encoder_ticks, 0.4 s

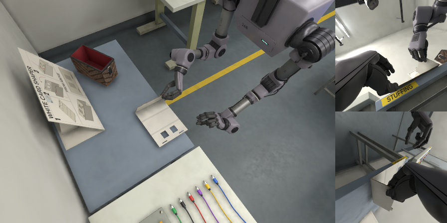R joints -2 -5 116 -153 64 48, 515 -86 60, 93 -12 -35, -3 92 -40, 0, tips 15 38 124, 21 51 125, 5 50 124, -11 48 119, -28 48 110. L joints -14 -10 75 -31 68 16, 428 106 0, 93 -38 -3, 0 9 -100, 29, tips 15 -25 124, 22 -69 125, 5 -69 125, -11 -40 66, -27 -38 60. Torso joints 374. Base. Camera 853 380 935, -30 -38 -87, -82 57 4
2028,1997,3367,311,2777,2595,0,15,38,124,21,51,125,5,50,124,-11,48,119,-28,48,110,1884,1935,2901,1696,2820,2225,29,15,-25,124,22,-69,125,5,-69,125,-11,-40,66,-27,-38,60,374,0,0,2048

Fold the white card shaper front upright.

1962,1955,3359,456,2704,2584,0,21,63,113,20,38,120,5,45,122,-11,46,119,-28,49,109,1884,1936,2901,1696,2819,2225,29,15,-25,124,22,-69,125,5,-69,126,-11,-40,65,-27,-38,59,374,0,0,2048
